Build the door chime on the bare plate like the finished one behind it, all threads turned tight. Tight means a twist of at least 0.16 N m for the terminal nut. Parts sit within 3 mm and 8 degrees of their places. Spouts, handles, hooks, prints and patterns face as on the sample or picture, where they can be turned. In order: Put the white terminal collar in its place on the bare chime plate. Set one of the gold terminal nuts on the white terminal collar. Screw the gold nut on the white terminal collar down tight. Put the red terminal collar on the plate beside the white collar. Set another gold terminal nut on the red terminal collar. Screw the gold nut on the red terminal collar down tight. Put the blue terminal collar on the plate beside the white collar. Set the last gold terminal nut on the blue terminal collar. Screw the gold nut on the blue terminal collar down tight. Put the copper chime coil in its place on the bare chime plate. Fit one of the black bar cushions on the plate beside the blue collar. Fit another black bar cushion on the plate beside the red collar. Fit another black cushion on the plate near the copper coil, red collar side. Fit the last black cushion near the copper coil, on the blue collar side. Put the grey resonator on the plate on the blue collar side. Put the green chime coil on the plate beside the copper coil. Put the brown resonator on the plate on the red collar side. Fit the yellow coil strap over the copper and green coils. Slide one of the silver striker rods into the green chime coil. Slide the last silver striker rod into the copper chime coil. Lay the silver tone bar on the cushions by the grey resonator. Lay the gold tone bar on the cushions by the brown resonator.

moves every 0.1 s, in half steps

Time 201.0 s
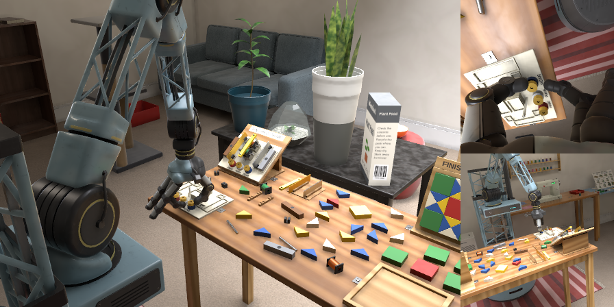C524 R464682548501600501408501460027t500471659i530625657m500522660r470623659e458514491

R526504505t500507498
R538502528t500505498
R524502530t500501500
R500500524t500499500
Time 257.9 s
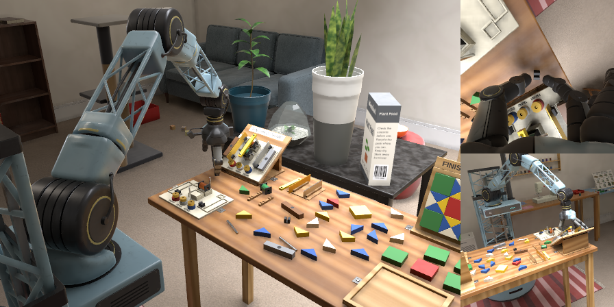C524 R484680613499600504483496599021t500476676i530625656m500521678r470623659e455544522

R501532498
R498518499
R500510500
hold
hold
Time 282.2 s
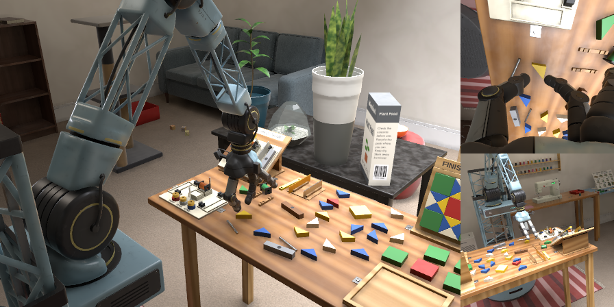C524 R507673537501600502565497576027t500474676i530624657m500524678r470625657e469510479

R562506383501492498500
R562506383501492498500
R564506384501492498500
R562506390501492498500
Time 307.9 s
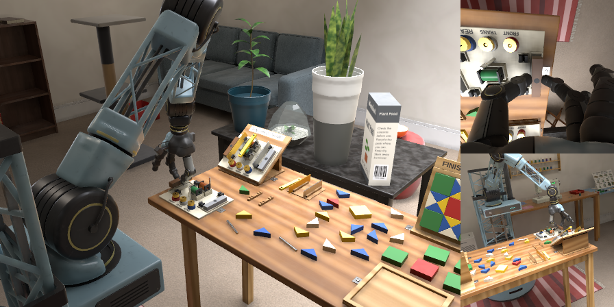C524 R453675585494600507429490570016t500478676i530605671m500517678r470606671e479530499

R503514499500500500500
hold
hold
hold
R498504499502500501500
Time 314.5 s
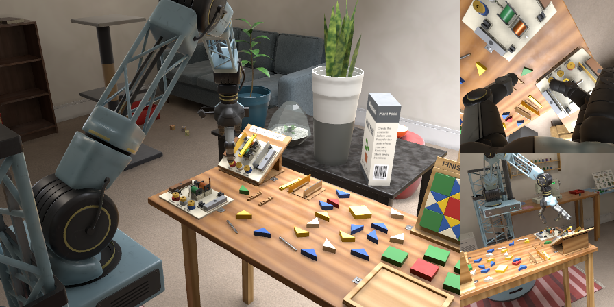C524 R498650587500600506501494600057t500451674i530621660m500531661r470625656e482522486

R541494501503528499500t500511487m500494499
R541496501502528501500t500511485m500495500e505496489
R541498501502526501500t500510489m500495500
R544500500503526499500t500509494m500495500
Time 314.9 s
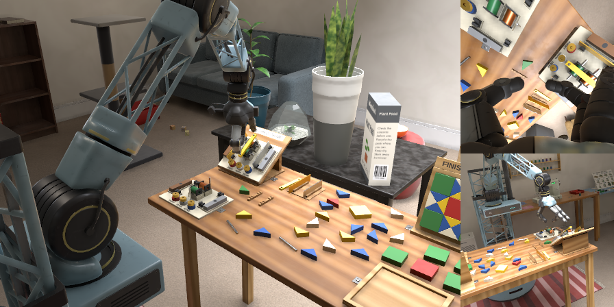C524 R507649587502600507521492598036t500465658i530621660m500524660r470625656e483522486

R544504500503526499500t500507499
R543506501503526499500t500506500
R548510501501526498500t500505501
R546512500501526498500t500501500
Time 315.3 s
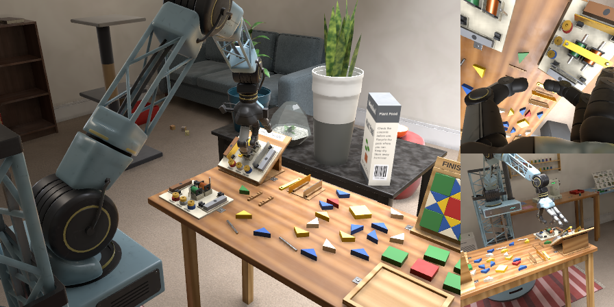C524 R516650587504600508538491592026t500472658i530621660m500522660r470625656e484524487

R545514502501524498500t500502500i500502498m500497499r500496503
R545514502503524499500t500501500i500504497m500500501r500500501
R544514500503524499500t500504500m500501500
R544514500503526499500t500502499i500503497m500498499r500500501
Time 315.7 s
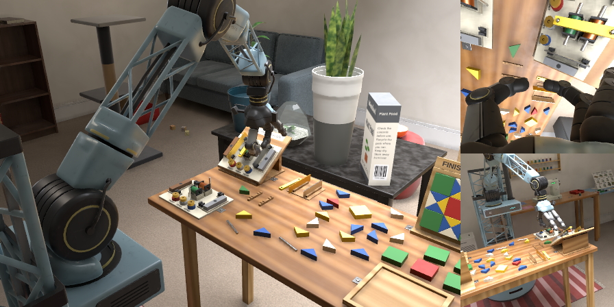C524 R525652588506599508553490584024t500474658i530624658m500521660r470624657e486526489

R544514500501524498500t500502500i500502498m500501500r500501499
R545516502501524498500t500502500i500501499
R545516502502524496500
R544516500502526496500
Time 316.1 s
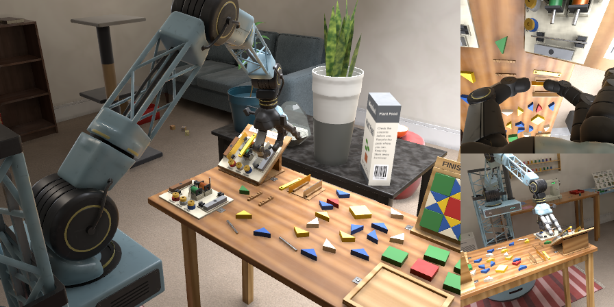C524 R534655588508599508567489573023t500476658i530625657m500522660r470624657e487530491

R541514501503526499500
R541514501503526499500
R537514501503526499500
R530514500502526496500
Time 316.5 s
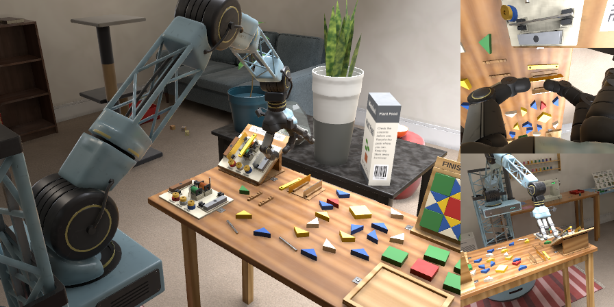C524 R542658588510599508579487560022t500476658i530625657m500522660r470624657e489533494

R526518501501524498500
R526520501501522498500
R528528501
R526536501
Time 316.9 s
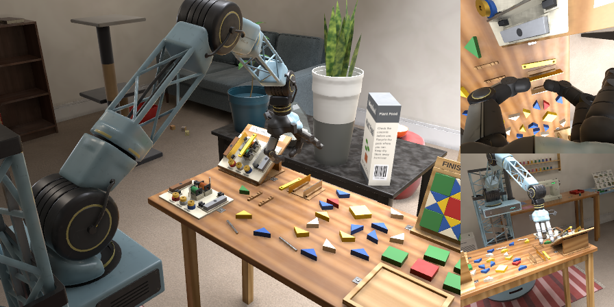C524 R547662588512599506586487549022t500476658i530625657m500522660r470625657e489536497

R522544501
R515546500
R506548501e514516502
R504548500
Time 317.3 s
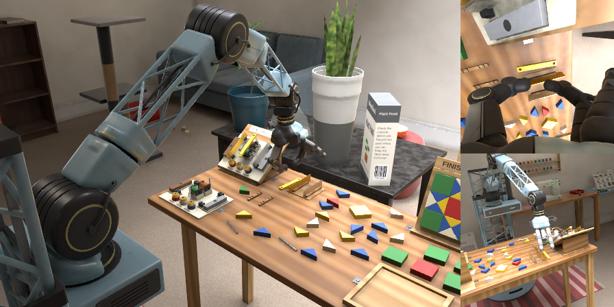C524 R550671589512599506586487550022t500476658i530625657m500522660r470625657e493542499

R501548498
R500548500
R497542501
R500534500
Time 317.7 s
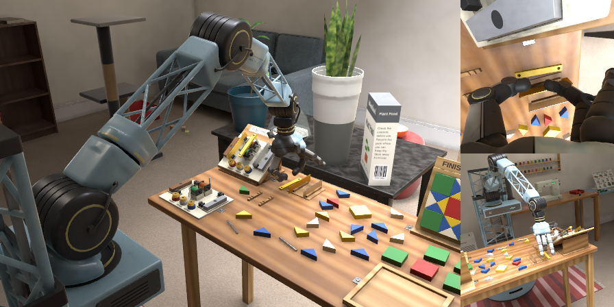C524 R550680589512599506586486550022t500476658i530625657m500522660r470625657e495547501

R500520500
hold
hold
hold
R498516499500502500500
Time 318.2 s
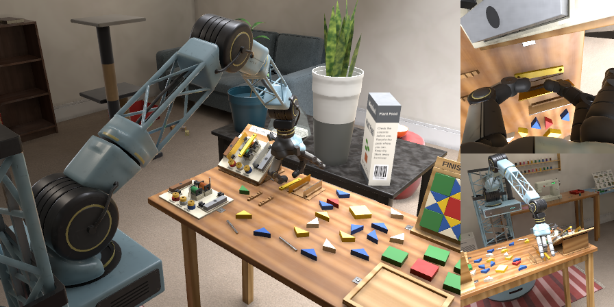C524 R550681589512599507586486550022t500476658i530625657m500522660r470625657e495548502

R497530501502502501500
R497528501
hold
R501502498
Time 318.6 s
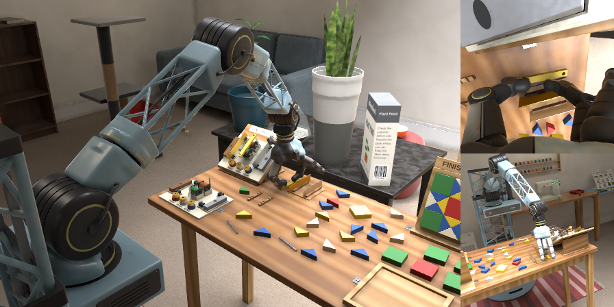C524 R550685589512599507586486549022t500476658i530625657m500522660r470625657e496550503

hold
hold
hold
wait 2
R500504500
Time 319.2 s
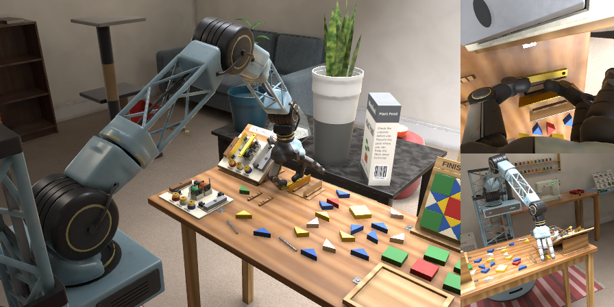C524 R550685589512599507586486549022t500476658i530625657m500522660r470625657e496550503

R500506500
hold
R500506500
hold
hold
Rt500500501
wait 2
R491504492
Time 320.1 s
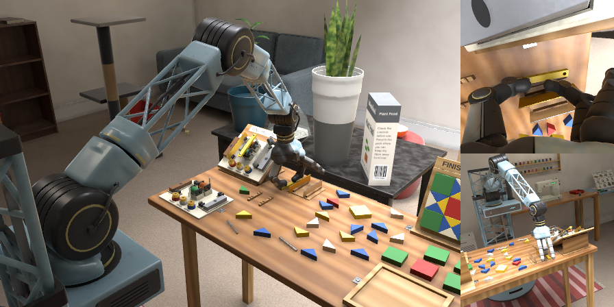C524 R550686589512599507586486549022t500477657i530625657m500522660r470625657e496550503

R480504480t500499502
R472504475499500497500
R474504475t500498502
R474506475
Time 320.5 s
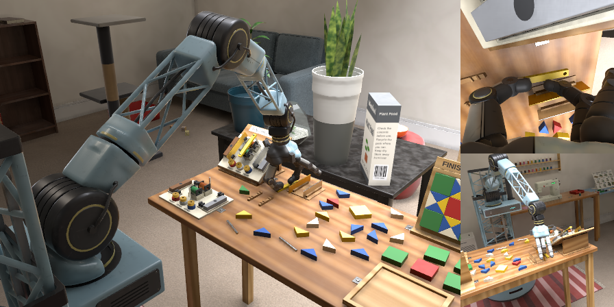C524 R545685585513599507586486549021t500478657i530625657m500522660r470625657e493546502

R477506477t500497502
R483506484
Rt500496502
hold
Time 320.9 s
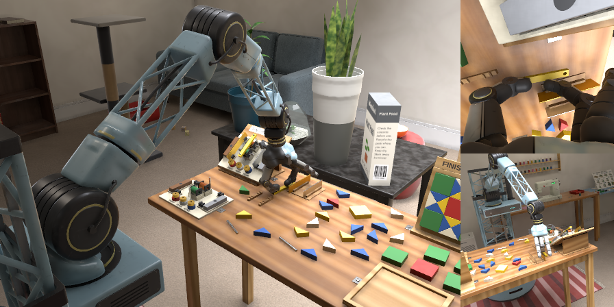C524 R542685581513599507586486549021t500478657i530625657m500522660r470625657e491543501

Rt500496502
Rt500496502
hold
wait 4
R491506492
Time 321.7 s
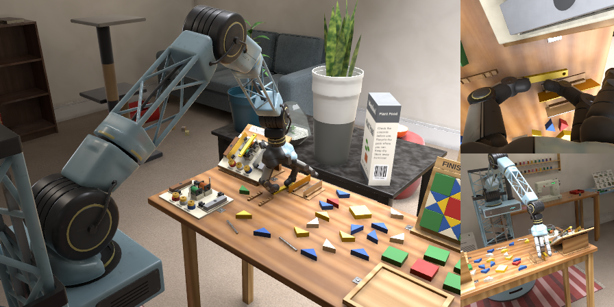C524 R542685581512599507586486549022t500476658i530625657m500522660r470625657e491543501

R481506483
R473506477
R473506477t500497503
R474506475
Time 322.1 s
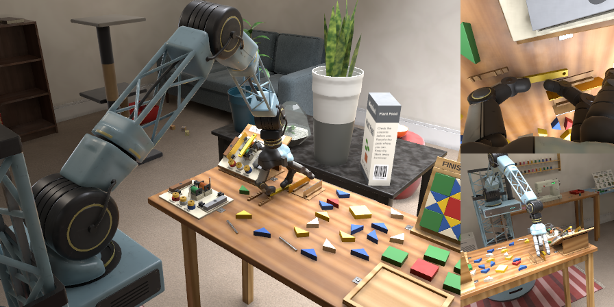C524 R538685577513599507586486549022t500476658i530625657m500522660r470625657e489539499

R475506473
R476506476
R478508480
R487508485
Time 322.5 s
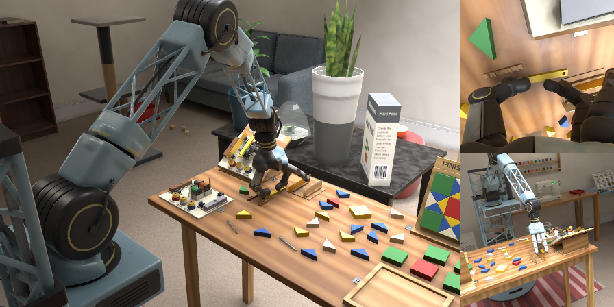C524 R533685573513599507586486549022t500476658i530625657m500522660r470625657e487535498

hold
hold
hold
Rt500496502
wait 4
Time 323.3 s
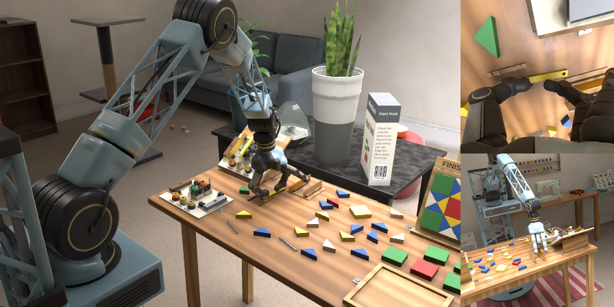C524 R533685572512599507586486549022t500476658i530625657m500522660r470625657e486535498

hold
R500502500
R500494500
R500484500500506500500
R501478503500518500500t500499500
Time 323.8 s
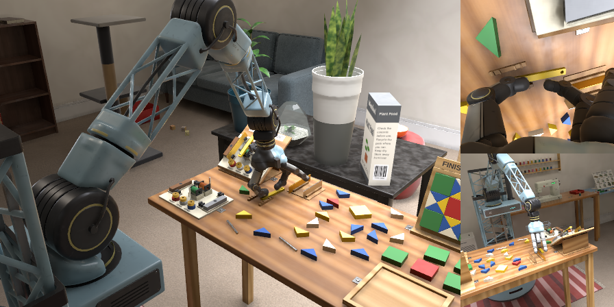C524 R533683572512599506587486547025t500473660i530625657m500522660r470625657e486534497

R502482505501540503500t500502498
R502490505500558504500t500503498
R502496505498570504500
R502496505498572504500e471500522
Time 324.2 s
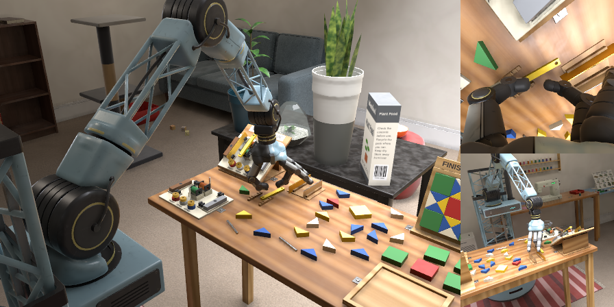C524 R533681573512599501599488508023t500475658i530625657m500522660r470625657e481534501

R501498507498574504500
R505498504501574503500
R501498507501574503500
R502498505501574503500
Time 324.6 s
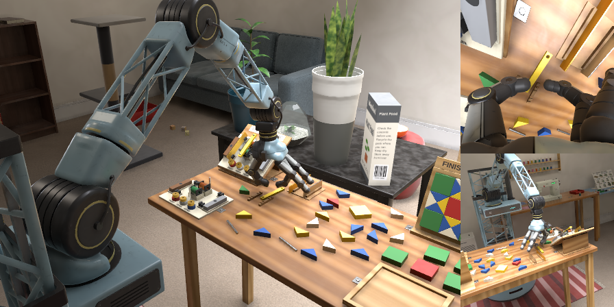C524 R533680574509600497592490463023t500476658i530625657m500522660r470625657e476536506

R505498504501570503500
R503502503503562503500
R503506503501546503500
R502512501501528503500
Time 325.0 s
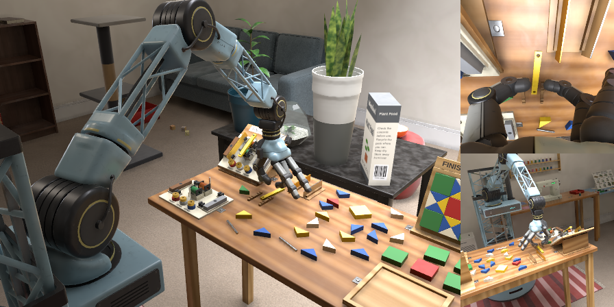C524 R534680575505600494567493426023t500476658i530625657m500522660r470625657e474539510

R499512502500512500500
hold
hold
R503502499500500500500
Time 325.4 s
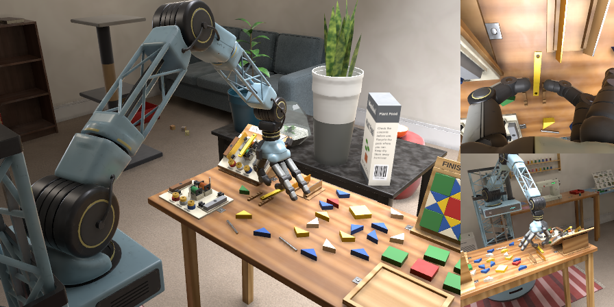C524 R534681575505600495564493424023t500476658i530625657m500522660r470625657e473540511

hold
hold
R498518499
R499532497
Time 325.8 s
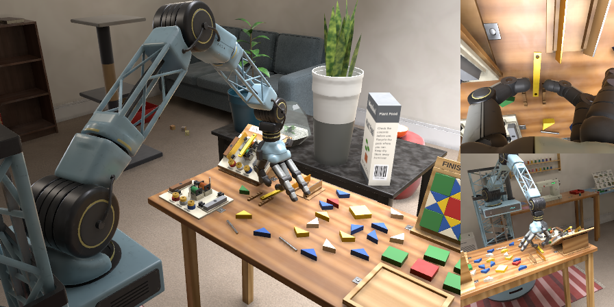C524 R534682575505600495564493424023t500476658i530625657m500522660r470625657e473540511

R499538497
R501530498
R500520500
hold
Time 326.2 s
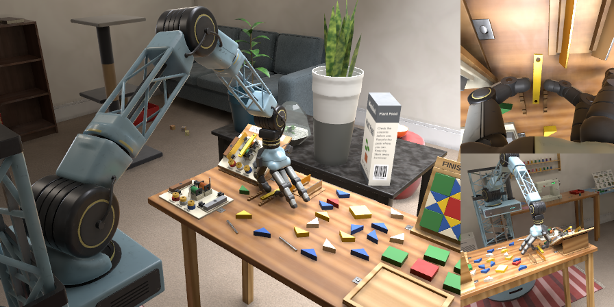C524 R534688574505600494564493424022t500476658i530625657m500522660r470625657e475543513

R500502500
hold
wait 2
R500504500
Rt500502500m500497500
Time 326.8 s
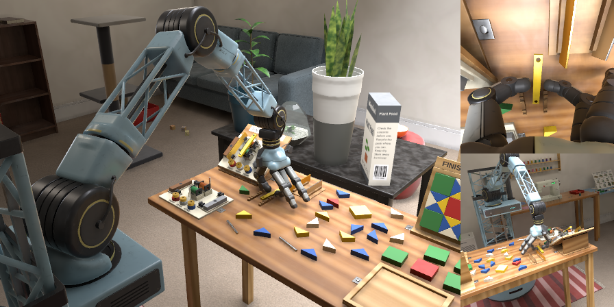C524 R534688574505600495564493424022t500476658i530625657m500522660r470625657e475543513

Rt500504500m500495500
Rm500495500
Rt500504500m500495500
Rt500503500m500495500
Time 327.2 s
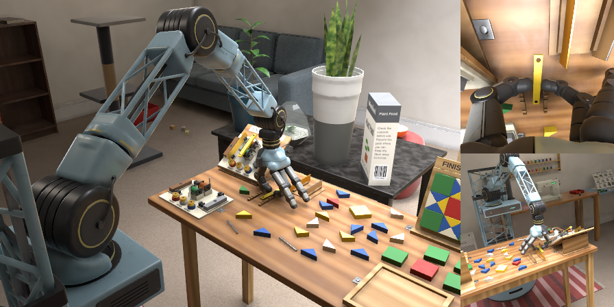C524 R534688574505600495564493424012t500480658i530625657m500516660r470625657e475543513

Rt500503500m500495500
Rt500504500m500495500
Rt500500499m500499499r500500501
Rt500501498i500494505m500497497r500496504
Ri500493506r500493506
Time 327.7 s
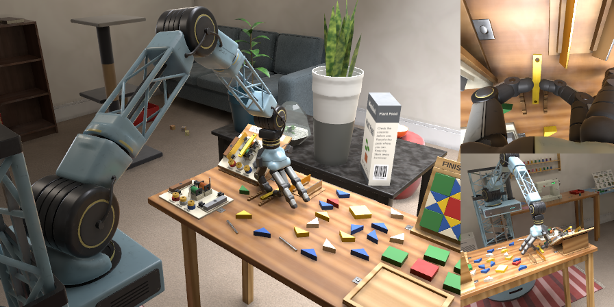C524 R534688574505600495564493424009t500481658i530624658m500514660r470624657e475543513

R500504500t500503499i500493506m500495498r500493506
R500504500i500492506m500496499r500492506
Ri500492506r500492506
R500506500i500493505r500492505
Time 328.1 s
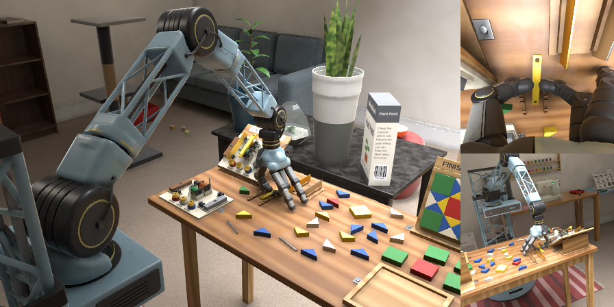C524 R534688574505600495564493424008t500481657i530614666m500513660r470614665e475543513

Ri500494504r500493504
Rr500494504
hold
Ri500497502r500497502
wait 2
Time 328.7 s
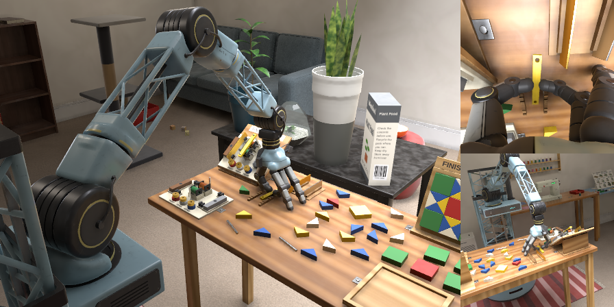C524 R534688574505600494564492424008t500482657i530608670m500513660r470607670e474544513

R501504498
R501500498
R500496500
R497490501
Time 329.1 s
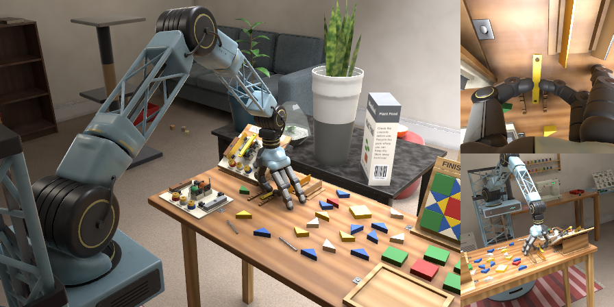C524 R534687574505600494564492424007t500482658i530607671m500512660r470606670e474543513

R485478500
R468468499
R437464499500498500500
R409464499500496500500
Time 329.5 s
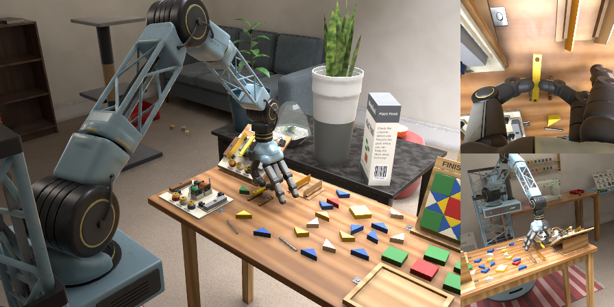C524 R525681574505600495565493424007t500482658i530606671m500512660r470606671e470537511

R388466497500494500500
R382466496
R381468498499494502500
R380470500499494502500
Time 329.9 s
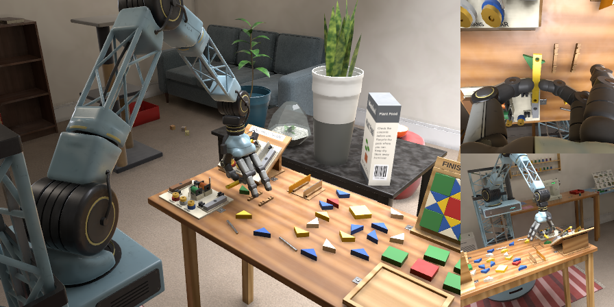C524 R505674573505600495567493426007t500482658i530606671m500512660r470606671e456527508

R381472498499494502500e438450468
R381474498e453452462
R386480496499496502500e472458459
R399486497499494502500e481466463
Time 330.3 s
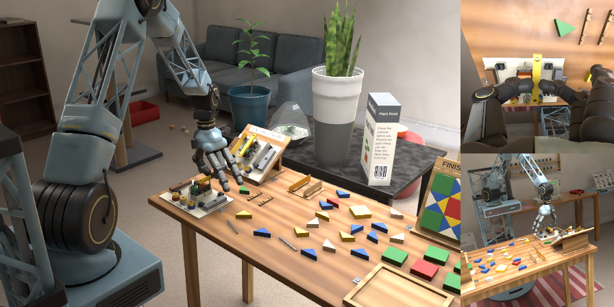C524 R479668573505600496570493429007t500482658i530606671m500512660r470606671e446519502

R426504498e494480478
R458520501e501494494
R486522498e503498499
R498512499500500500500e501496494
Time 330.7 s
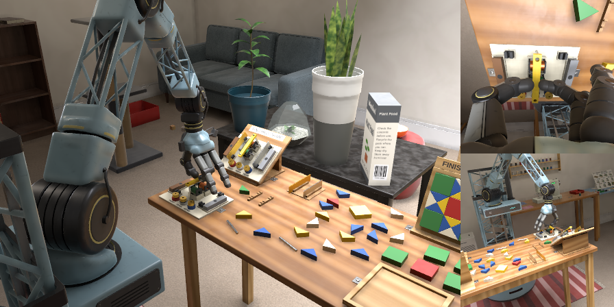C524 R471671573505600495571493430007t500482658i530606671m500512660r470606671e445518502

R500502500
hold
hold
R504502500504498506500
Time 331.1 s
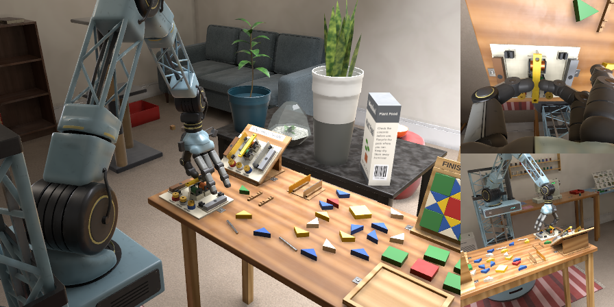C524 R471671573505600496571493430007t500482658i530606671m500512660r470606671e445518502

R509504500507498510500
R510508498
R503510497503500503500
R498512499
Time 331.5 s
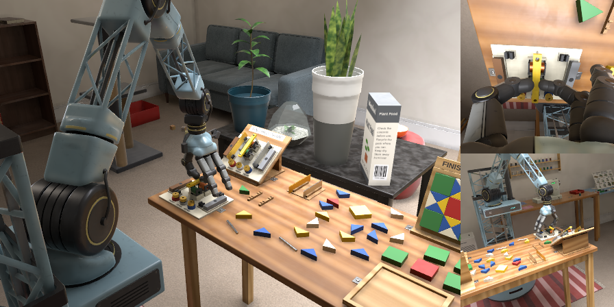C524 R472672573501600499572499430007t500482658i530606671m500512660r470606671e449518500

R502514501
R500514500
R500514500
R501510498
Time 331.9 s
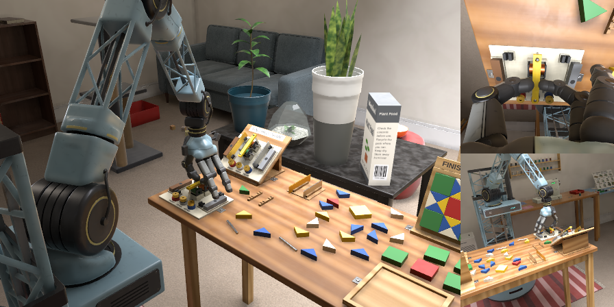C524 R472674573501600499572499430007t500482658i530606671m500512660r470606671e450519501

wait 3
Rt500501499m500498499
R500500500t500500499m500499500
Rt500499500m500501500
Rt500499500
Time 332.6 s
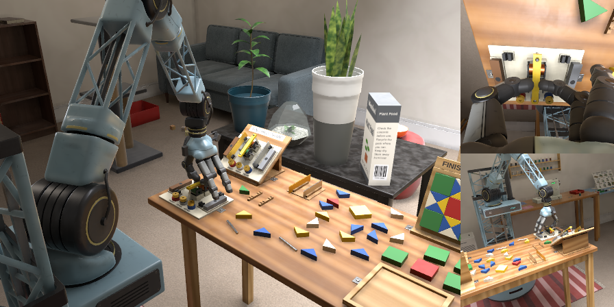C524 R472674572501600499572499430007t500482657i530606671m500512660r470606671e450519502

Rt500498500m500502500
Rt500495500i500509494m500507500r500509494
Ri500513490m500507500r500514491
R500500500t500497500i500513490m500506500r500514490
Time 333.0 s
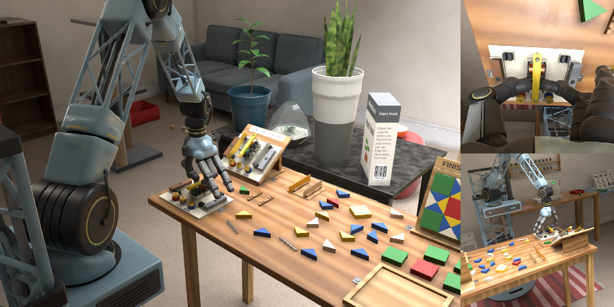C524 R472674573501600499572499430018t500478657i530615664m500519660r470617664e450519502

R497494501498500499500i500510492r500509492
R496488500t500504500i500507494m500498500r500505495
R496490500499500497500t500506500m500495500
hold
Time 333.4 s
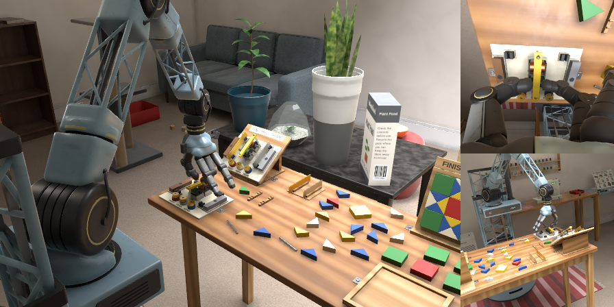C524 R471672572502600498571497430013t500481657i530624657m500517660r470619662e448518501

Rm500495500
R502502501t500503500m500495500
Rm500495500
Rt500503500m500495500
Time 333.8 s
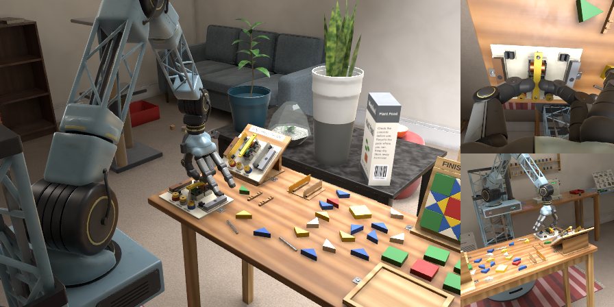C524 R471672573502600498571497430004t500484658i530624657m500511660r470619662e448518501

Rt500504500m500495500
Rt500504500m500496500
Rt500504500
Rt500504500
R500506500t500500499m500498499
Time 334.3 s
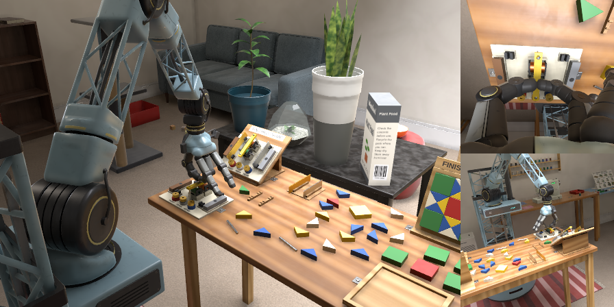C524 R471672573502600498571497430000t500488658i530624657m500508661r470619662e448518501

R500510500t500501499i500497503m500496498r500503497
R500514500i500495504r500501499
R500516500i500494505m500496498r500499500
R500520500i500493505
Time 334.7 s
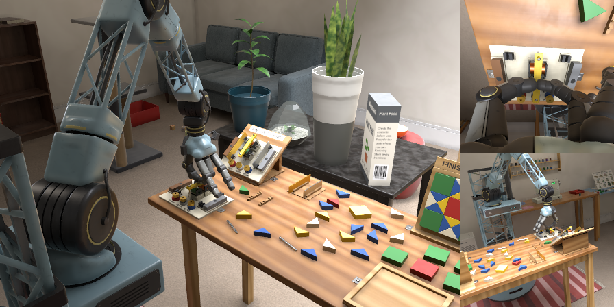C524 R471674573502600498572497430000t500488658i530620661m500507660r470616664e448519502

R500526500t500503498i500494505m500495497r500500499
R501532498i500493505r500501500
R501540498i500493505r500501500
R501540498i500492505r500500499
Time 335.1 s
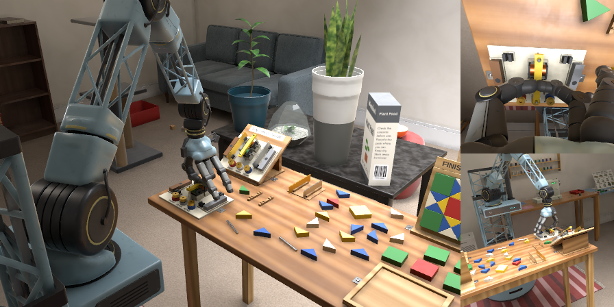C524 R471676573502600498571497430000t500489654i530612667m500507656r470613667e449520503

R501542498i500492505r500498501
Ri500493504m500495502
Rt500501503i500494504
hold
